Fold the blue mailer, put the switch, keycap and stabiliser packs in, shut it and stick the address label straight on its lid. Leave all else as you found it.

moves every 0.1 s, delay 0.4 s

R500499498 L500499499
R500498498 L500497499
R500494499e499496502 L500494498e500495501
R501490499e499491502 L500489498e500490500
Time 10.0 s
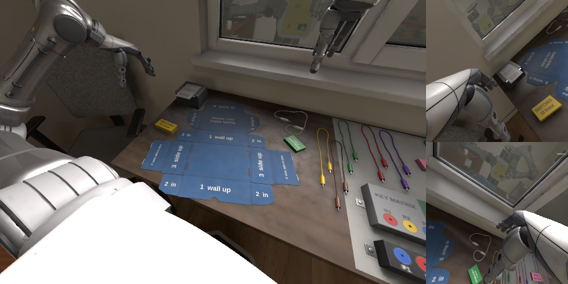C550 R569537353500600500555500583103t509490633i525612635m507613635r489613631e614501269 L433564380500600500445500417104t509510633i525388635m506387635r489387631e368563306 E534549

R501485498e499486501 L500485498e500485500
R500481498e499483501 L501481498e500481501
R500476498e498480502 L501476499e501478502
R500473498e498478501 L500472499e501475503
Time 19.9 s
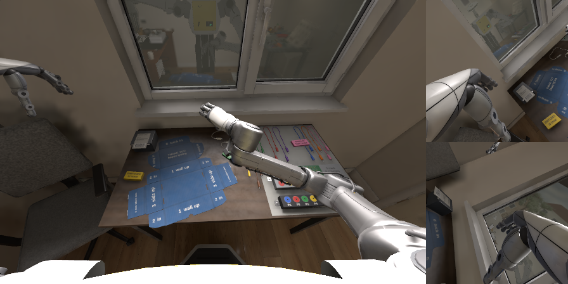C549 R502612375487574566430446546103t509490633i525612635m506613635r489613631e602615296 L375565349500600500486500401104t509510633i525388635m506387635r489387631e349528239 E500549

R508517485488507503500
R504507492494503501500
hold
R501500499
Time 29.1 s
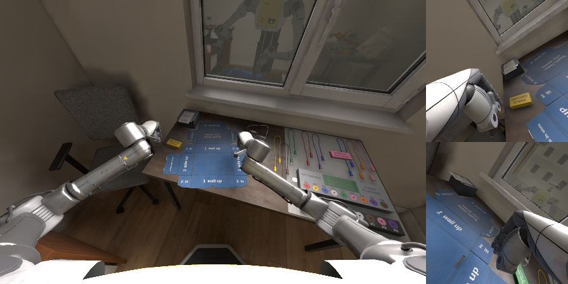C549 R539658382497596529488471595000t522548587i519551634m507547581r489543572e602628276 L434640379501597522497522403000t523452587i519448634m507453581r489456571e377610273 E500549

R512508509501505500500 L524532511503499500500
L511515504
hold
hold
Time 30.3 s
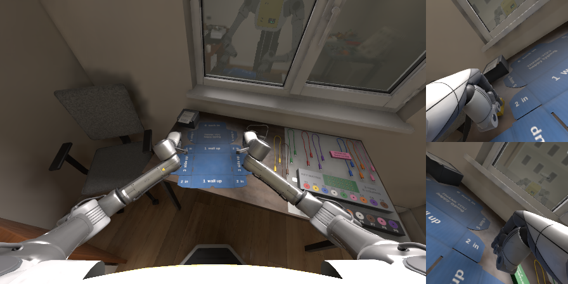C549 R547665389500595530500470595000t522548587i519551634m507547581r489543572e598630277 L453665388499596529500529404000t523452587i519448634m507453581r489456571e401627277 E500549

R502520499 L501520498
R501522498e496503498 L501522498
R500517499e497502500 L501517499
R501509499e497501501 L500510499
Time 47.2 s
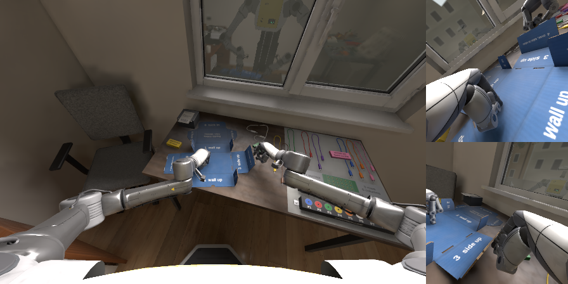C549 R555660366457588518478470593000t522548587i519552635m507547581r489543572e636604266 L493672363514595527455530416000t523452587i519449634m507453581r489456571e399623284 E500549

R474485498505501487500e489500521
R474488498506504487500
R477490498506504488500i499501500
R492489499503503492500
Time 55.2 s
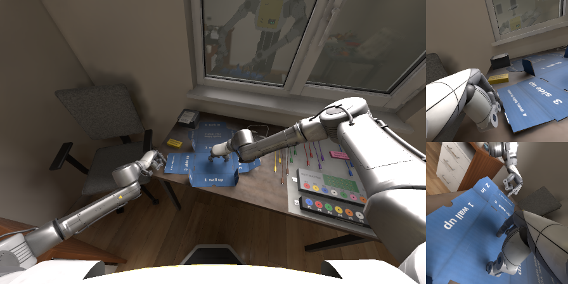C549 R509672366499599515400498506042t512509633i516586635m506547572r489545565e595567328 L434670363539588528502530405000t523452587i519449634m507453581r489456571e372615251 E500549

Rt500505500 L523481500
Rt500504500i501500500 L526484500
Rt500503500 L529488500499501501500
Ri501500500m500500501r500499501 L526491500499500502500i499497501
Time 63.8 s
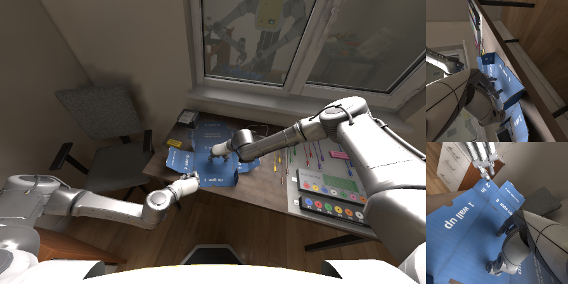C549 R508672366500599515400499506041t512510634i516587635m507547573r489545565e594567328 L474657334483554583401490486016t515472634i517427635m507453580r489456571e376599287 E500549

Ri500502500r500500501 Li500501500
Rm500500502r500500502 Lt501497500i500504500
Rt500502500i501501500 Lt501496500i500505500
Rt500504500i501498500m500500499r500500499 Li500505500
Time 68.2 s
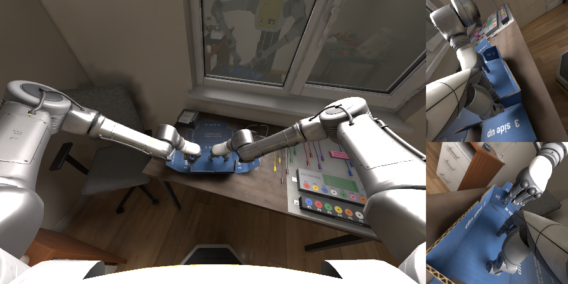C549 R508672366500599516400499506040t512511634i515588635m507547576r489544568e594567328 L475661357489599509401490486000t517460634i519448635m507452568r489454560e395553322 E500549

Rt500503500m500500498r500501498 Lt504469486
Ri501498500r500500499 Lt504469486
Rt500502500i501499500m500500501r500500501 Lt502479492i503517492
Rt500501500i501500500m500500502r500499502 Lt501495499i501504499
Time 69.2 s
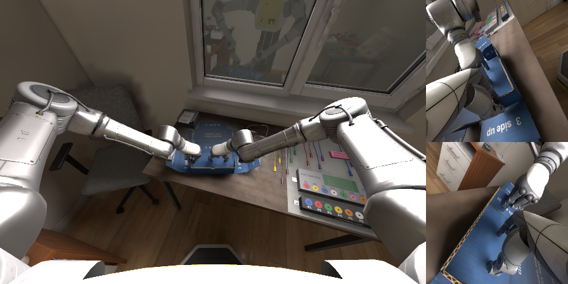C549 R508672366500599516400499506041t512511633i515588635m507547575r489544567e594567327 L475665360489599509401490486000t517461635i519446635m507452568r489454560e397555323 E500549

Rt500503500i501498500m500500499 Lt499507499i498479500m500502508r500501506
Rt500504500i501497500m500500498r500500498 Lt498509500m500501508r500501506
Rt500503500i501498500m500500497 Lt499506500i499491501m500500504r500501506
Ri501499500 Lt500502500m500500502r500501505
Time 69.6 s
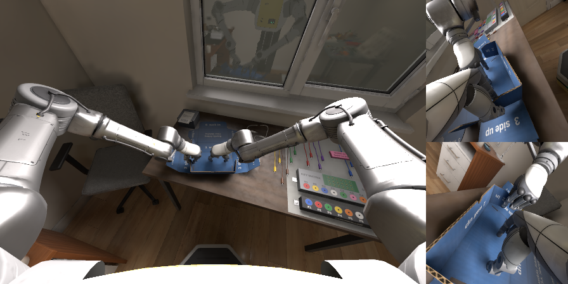C549 R508672366500599516400499506041t512510634i515588635m507547578r489544569e594567327 L475666359489599509401490486000t516465635i518447635m507452568r489454560e397555323 E500549

Rt500502501 L500497502t500499500m500500502
Rt500501501i501500501m500500501 L500487508
Rm500500502r500500501 L501480516499500500500m500500502
Rt500502500i501499500 L502484522497500500500m500500502
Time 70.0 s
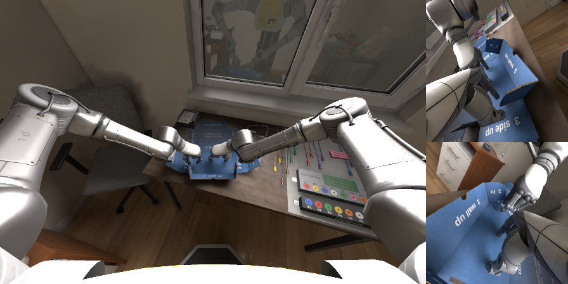C549 R508672365500599515400499506041t512511633i515588635m507547576r489544568e594567327 L475666359489599509401490486016t515472634i517427635m507453576r489455567e397555323 E500549

Rt500504500i501497500 L501490528496500500500e586440527
Rt500505500m500500498r500501499 L499491532497500499500e573461519
Rt500504500r500501498 L498492529497500500500m500499501e531494507
Rt500502500i501498500 L496500520496500500500e503515502
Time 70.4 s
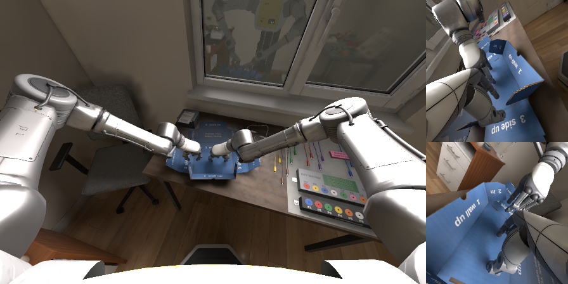C549 R509672365500599515400499506041t512510634i515588635m507547575r489544567e595567327 L475662362489599509401490486016t515472634i516426635m507453578r489456571e401548325 E500549

L494503519496500500500e502521503
Rt500501501i502499501m500500501r500499501 L496504522497500500500e507521503
Rt500501501i501500501 L499505525498500500500e510523503
Rm500500502r500499502e496506500 L500505526e510526503
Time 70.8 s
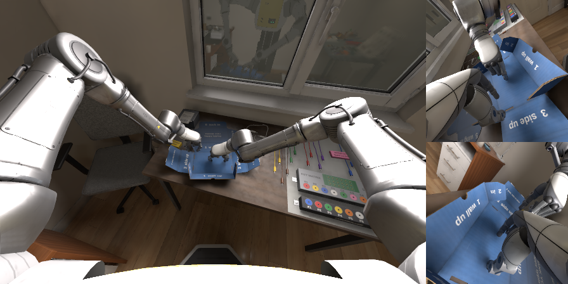C549 R508671365500599515400499506040t512512633i515589635m507547575r489545567e593567327 L474657375490599504401491487016t515472634i516426635m507453580r489456571e422533332 E500549

Rt500501500i501499500m500500502e496504500 L500506526e510527502
Rt500504500i501496500m500500501 L500505517e507521501
Rt500504500m500500498r500501498
Rt500504500m500500497
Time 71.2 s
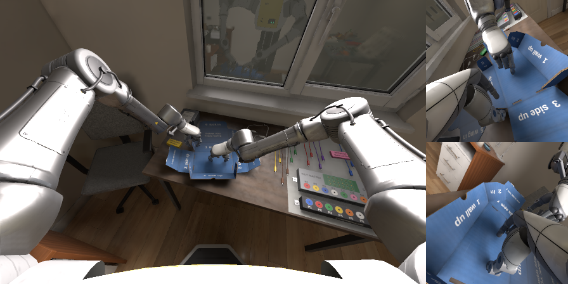C549 R508671365500599516400499506040t512511634i515588635m507547575r489544567e595566327 L473658384490599499401490488017t515472634i516426635m507453580r489456571e426541333 E500549

Rt500503500i501498500
Rt500502500
Ri501499500m500500501
Rt500501501m500500502r500500501
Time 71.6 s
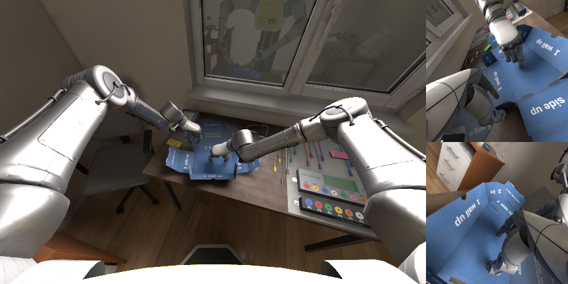C549 R508672365500599515400499506040t512511634i515588635m507547576r489544568e594567327 L473661391490600499401490488017t515472634i516426635m507453580r489456571e428548334 E500549

Ri501500501r500500502 L499500499
Rm500500502r500499502
Rt500502500i501499500
Rt500504500i501497500
Rt500505500i501496500m500500498r500501498
Rt500504500i501497500m500500497 Lt500498500i500503500
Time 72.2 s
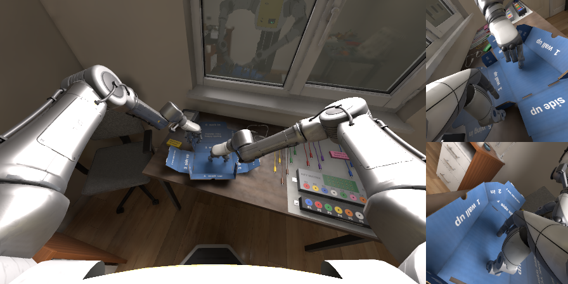C549 R508672365500599515400499506040t512511634i515588635m507547576r489544567e594567327 L473661391490600499401490488017t515472634i516426635m507453580r489456571e427548334 E500549

Rt500503500r500501498 Lt501496500i500505500
Rt500502500i501498500 Li500505500
Ri501499501m500500501 Lt500496500i500505500
Rt500501501r500499501 Li500505500
Ri501500501m500500502r500499502 Lt500497500i500505500
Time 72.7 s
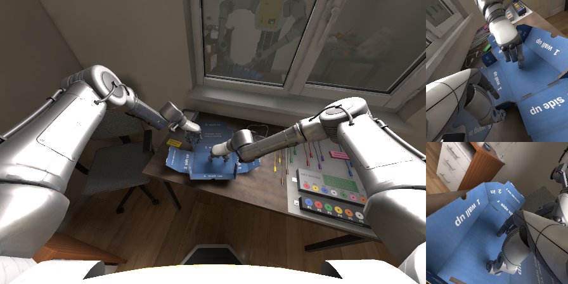C549 R508672365500599515400499506040t512511634i515588635m507547574r489545566e594567327 L473661391490600499401490488015t515471634i516427636m507453580r489456571e427548334 E500549

Ri501500500m500500502 Lt501497500i501506500
Rt500502500i501499500 Lt501497500i501506500
Rt500504500i501496500m500500499 Lt501497500i501506500
Rm500500498r500501498 Lt501497500i501506500
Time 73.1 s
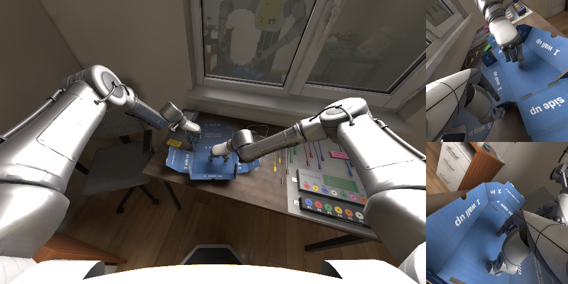C549 R508672365499599516400499506040t512511634i515588635m507547575r489544566e594567327 L473661391490600499401490488007t516467634i517434636m507453580r489456571e427548334 E500549

Rt500504500i501497500m500500497 Lt500496501i500505500
Rt500503500i501498500
Rt500502500 Lt501495500
Ri501499500m500500501 Lt501491497i502510497m500500499
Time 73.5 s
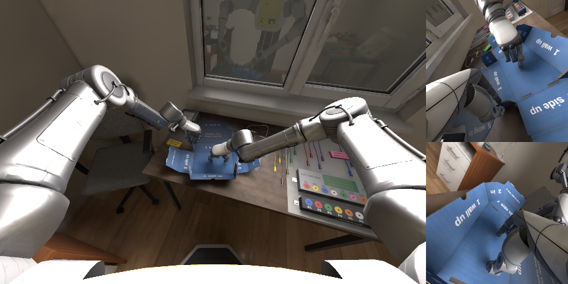C549 R508672365500599515400499506040t512511634i515588635m507547576r489544568e594567327 L473661391490600499401490488000t516463634i518441636m507453580r489456571e427548334 E500549

Rt500501500m500500502r500499501 Lt502481492i504521491m500500496r500500497
Ri501500501m500500503r500499502 Lt503472487i506530484
Lt503472487i506529485m500500497r500500497
Rt500500501m500500502r500500502 Lt503471487m500500497r500500497
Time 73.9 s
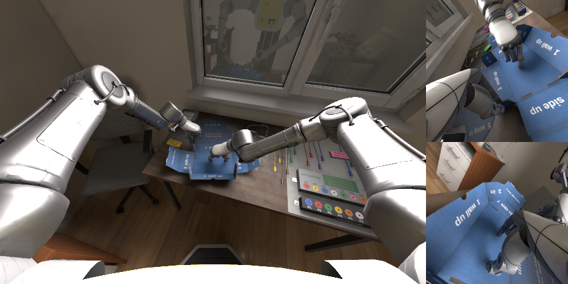C549 R508672365500599515400499506041t512511633i515588635m507547573r489545566e594567327 L473661391490600499401490488000t517460635i518443636m507453580r489456571e427548334 E500549

Lt503471487m500500497r500500497
Ri501501500m500500501 Lt503471487i506529485m500500497r500500497
Rt500501500i501499500r500500501 L502499498502500501500t503472487m500500497r500499497
Rt500503500i501498500m500500499r500500499e497506500 L505498495506501501500t503471487m500500497r500499497e488498498
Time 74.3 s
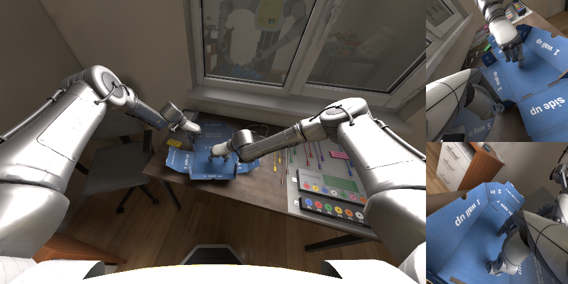C549 R508672365499599515400498506041t512511633i515588635m507547576r489544568e594567327 L473661391490600499401490488000t517460634i518446635m507453576r489456568e427548334 E500549

Ri501497500m500500498r500500498 L506497491511501501500t503471487m500500497r500499497e475498495
Ri501498500 L503497487515501502500t503471487m500500497
Rt500502500i501499500 L501497485517502502500t503471487m500499497r499499498
Rt500501500 L501498484518502502500t503471487
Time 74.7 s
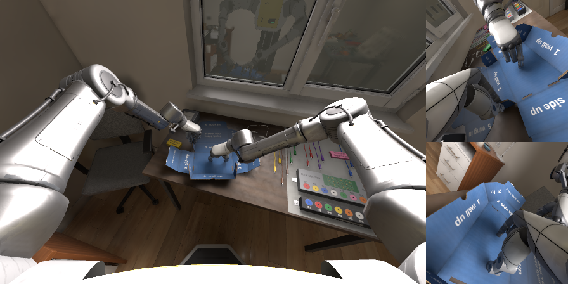C549 R508672365500599515400499506040t512511634i515588635m507547578r489544569e594567327 L474661390490599501401490488000t517459634i518446635m507452572r489455563e427548334 E500549

Rm500500501r500500501 L501499484518502502500t503471487r500499499
Rt500501501i501500501 L501499484518502502500t503471487
Rm500500502r500500502 L501500484518503502500t503471487
Rt500500501 L501501483519503502500t503471487
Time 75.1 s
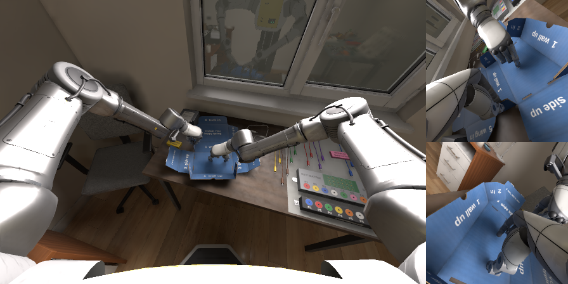C549 R508671365500599515400499506041t512511633i515588635m507547576r489544567e594567327 L475659387487596523401490488000t517459634i518446635m507452568r489454561e414546330 E500549

Rt500502500i500499500 L501502484517502502500t503471487
Rt500504500i500497500m500500499r500500499 L500503484513501501500t503472487
Rt500505500i500495500m500500497r500500497 L501504485508501501500t503472487
Rt500505500i500496500 L501504486t503472487
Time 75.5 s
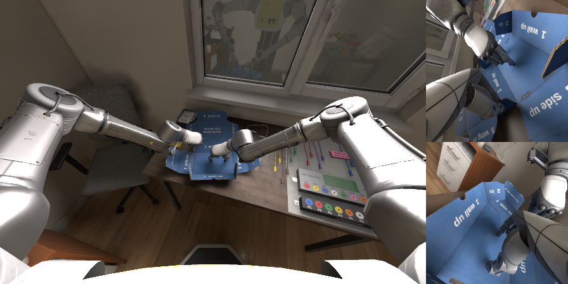C549 R508671365499599515400498505040t512511634i516588635m507547577r489544569e594566327 L475658382485587548401490488000t517459634i518446635m507451568r489454560e399556324 E500549

Rt500504500i500497500m500500497r500501497 L501506486t503472487
Rt500503500 L501507486t503472487
Ri500498500r500501500 L501509486t503472488
Rt500502500m500500501r500500501 L501511486t503472488
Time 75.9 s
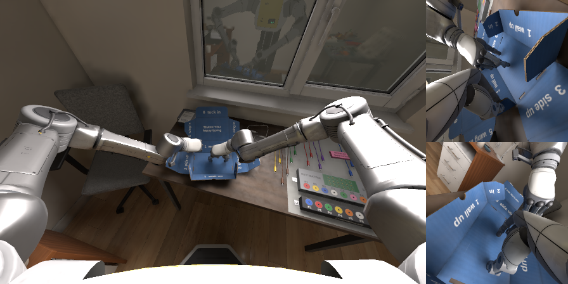C549 R508671365499599515400498505040t512511634i516588635m507547576r489544568e594566327 L475659378485577561401490488000t517459634i518446635m507451568r489454560e392567318 E500549

Ri500499500r500499502 L500512487t503472487
Rm500500502 L500513489t503472487
Rt500501501m500500502r500499502 L500512492t503472487
L500512493t503472487
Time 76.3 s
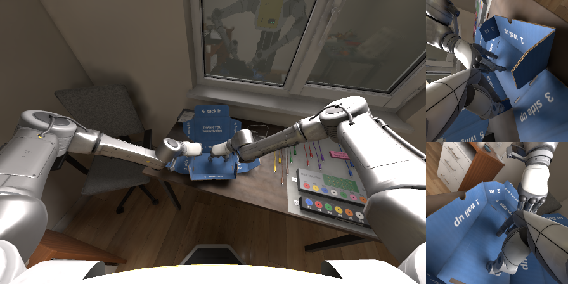C549 R508671365499599515400498505041t512511633i516588635m507547574r489545565e594566328 L475661373485577562401490488000t517459634i518446635m507451568r489454560e390569317 E500549

Ri500500501m500500502 L500510495t503472487
Rt500502500i500498500m500500501 Lt503472487
Rt500504500i500496500m500500499r500501499 Lt503472487
Rt500505500i500495500m500500497r500501498 Lt503472487
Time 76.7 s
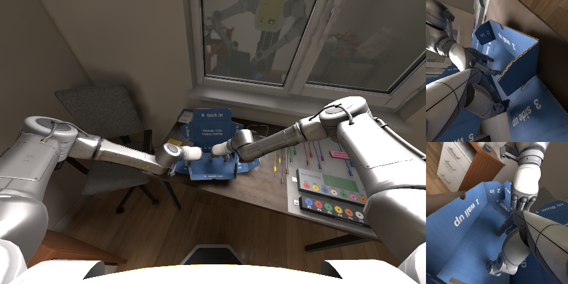C549 R508671365499599515400499505040t512511633i516588635m507547576r489544568e594566328 L475665369485577562401490488000t517459634i518446635m507451568r489454560e390573315 E500549

Rt500505500i500496500m500500497r500501497 Lt503472487
Rt500504500i500497500 Lt503472487
Rt500503500 L500505499t503472487
Ri500498500 L500506498t503472487
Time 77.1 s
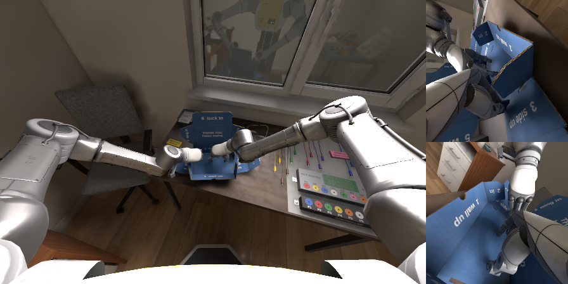C549 R508671365499599515400499505040t512511633i516588635m507547576r489544567e594566328 L475666369485577562401490488000t517459634i518446635m507451568r489454560e390575315 E500549

Rt500502501m500500501r500500501 L500507497t503472487
L499507498t503472487
Rr500499502 Lt503472487
Rt500503500m500500501 Lt503472487
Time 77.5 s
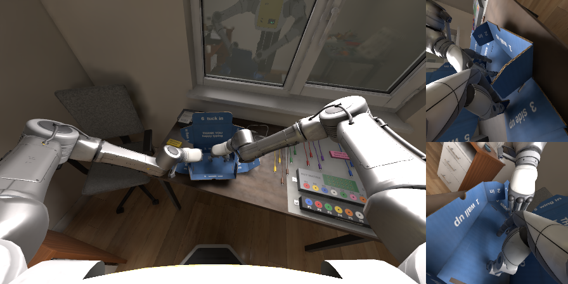C549 R508671365499599515400499505040t512511633i516588635m507547574r489545565e594566328 L475666368485577562401490488000t517459634i518446635m507451568r489454560e390575315 E500549

Rt500505500i500495500m500500499r499500500 Lt503472487
Rt500506500m500501498r500501498 Lt503472487
R504500497501500500500t500513499i501485499 Lt503472487
R504482493503500501500t501523497i502475496m500500498r500501498 Lt503472487
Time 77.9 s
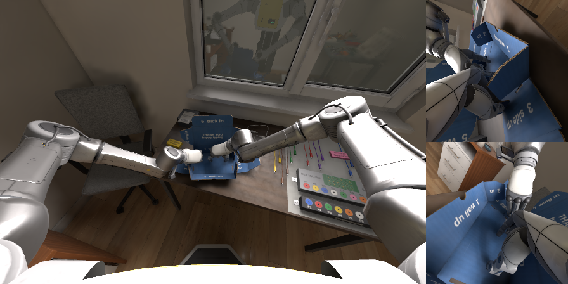C549 R508671366500599515400499505040t512511634i516588635m507547575r489544567e594566328 L475667368485577562401490488000t517459634i518446635m507451568r489454560e390576314 E500549

R503463490504500501500t502528495i504470494m500500497r500501497 L500503499t503472487
R503452488505500501500t502524494i503477493m500500497 Lt503471487
R504455487506500500500t498488503i498511504m500500509r500498508 Lt503471487
R507463485506500499500t497483504 Lt503471487
R513474481506500498500t498489504i498516505 Lt503471487
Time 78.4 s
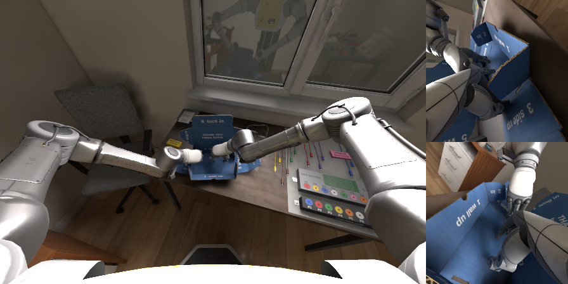C549 R509669364500599517400499505021t514523633i517574634m507548573r489545565e598566326 L475667367485577562401491488000t517459634i518446635m507451568r489454560e390575313 E500549

R521486477507501496500t500499501i499505501 Lt503472487
R526493475509501495500 Lt503472487
R527496474509501495500 Lt503471487
R526497474509501495500 Lt503471487
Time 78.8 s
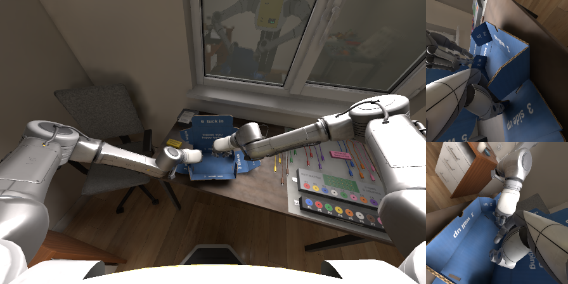C549 R511651359500597525400499505014t515528633i517570634m507547578r489543570e609561321 L475667367485577562401490488000t517459634i518446635m507451568r489454560e389575313 E500549

R526498474509502495500e523509477 L499503499t503471487
R522502480508501496500e517508481 Lt503471487
R514510490507501497500 Lt502471487
R507517501506500498500 Lt502472487
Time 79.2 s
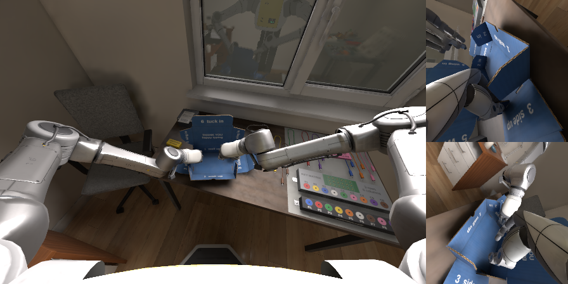C549 R520646351505593536400504506018t515527634i516575635m507547581r489544572e621564312 L475667367485577562401490488000t517459634i518446635m507451568r489454560e389576313 E500549

R502521508505500499500 Lt502471487
R500522511505499499500 Lt502471487
R499523510505499499500 Lt502471487
R500518508504500499500 Lt502471487
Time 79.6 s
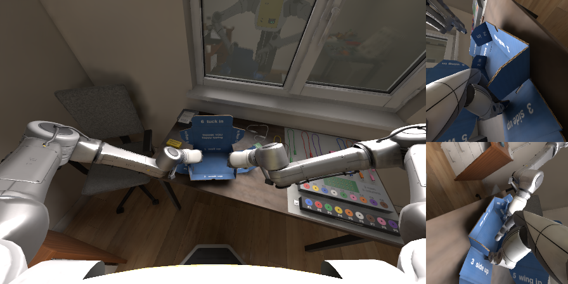C549 R530647343512587548401509509018t515527634i516575635m507547581r489544572e629569303 L475667368485577562401490488000t517459634i518446635m507451568r489454560e389576314 E500549

Lt502471487
R500501501501500500500 Lt502471487
R499500499 Lt502471487
Lt502471487
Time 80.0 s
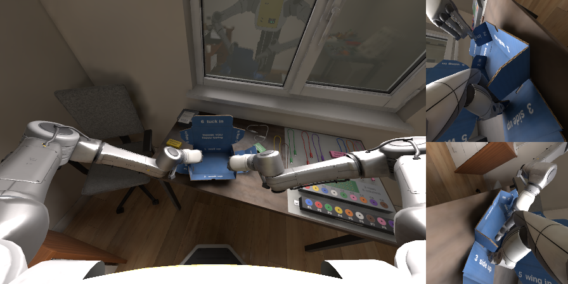C549 R531656347513583554401510509018t515527634i516575635m507547581r489544572e627578301 L475667367485577562401490488000t517459634i518446635m507451568r489454560e389576313 E500549

Rt501504500i500497500 Lt502471487
Rt501506500i500495500 Lt502471487
Lt502471487
Rt501504500i500495500 Lt502471487
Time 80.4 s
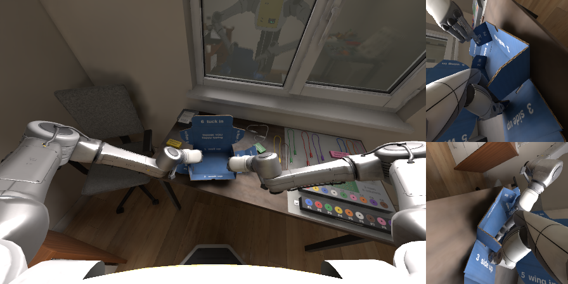C549 R531659348513582555401510509018t515527634i516575635m507547581r489544572e627580301 L475667367485577562401490488000t517459634i518446635m507451568r489454560e389576314 E500549

Rt501504500i500495500 Lt502471487
Ri500495500 Lt502471487
Rt501504500i501495500 Lt502471487
Rt501504500i501495500 Lt502471487
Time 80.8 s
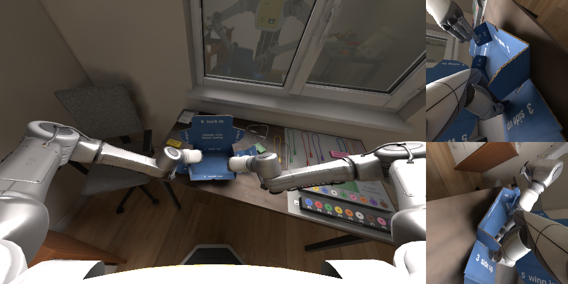C549 R531659348513582555401510509011t515532634i516571635m507547581r489544572e627580301 L475667367485577562401490488000t517459634i518446635m507452568r489454560e389576314 E500549

Rt501504500i501495500 Lt502471487
Rt500504500i500495500 Lt502471487
Rt500504500i500495500 Lt502471487
Rt501504500i501495500 Lt502471487
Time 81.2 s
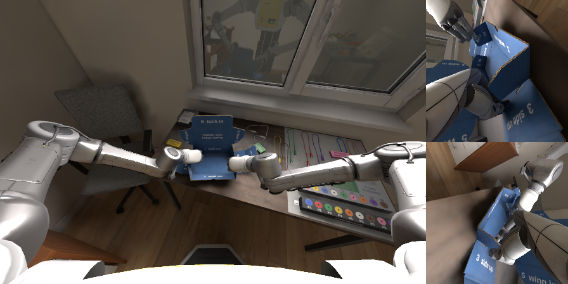C549 R531659348513582555401510509005t516535634i517566636m507547581r489544572e627580301 L475667367485577562401490488000t517459634i518446635m507451568r489454560e389576314 E500549

Rt500501500i500497500 Lt502471487
Rt501510496i502488495m500500498r500500498 Lt502471487
Rt502521491i504478490m500500496r500500497 Lt502471487
Rt504530486i506472485r500500497 Lt502471487
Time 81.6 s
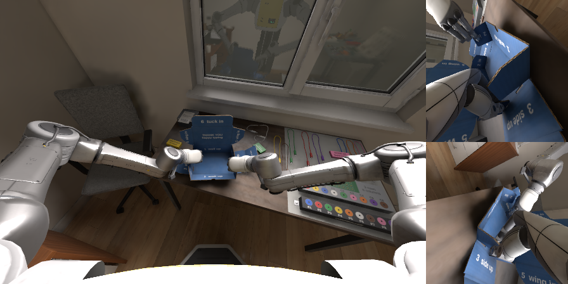C549 R531659348513582555401510509000t517540634i517560636m507547581r489544572e627580301 L475667367485577562401490488000t517459634i518446635m507451568r489454560e389576314 E500549

Rt503528487m500500497r500500497 Lt502471487
Rt503528487m500500497r500500497 Lt502471487
Rt503528487m500500497r500500497 Lt502471487
Rt503528487m500500497r500500497 Lt502471487
